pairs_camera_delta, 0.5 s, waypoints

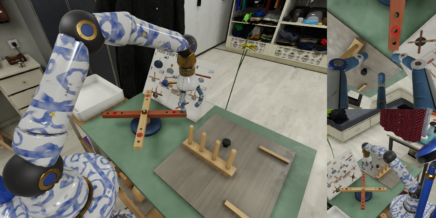R 109 -19 719, 12 79 60, 54 -56 63, 58, tips 0 -42 147, 29 17 147, -30 17 147. Base. Camera 1419, -4 -78 -63

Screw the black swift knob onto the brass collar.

position x=+83 y=+46 z=-24 rotation rx=+0.3 ry=-5.3 rz=-1.6 grip=-14 thumb thumb_x=+0 thumb_y=+9 thumb_z=-2 index index_x=-6 index_y=-4 index_z=-2 middle middle_x=+6 middle_y=-4 middle_z=-2 | base forward=+0 left=+0 turn_left=+0.0
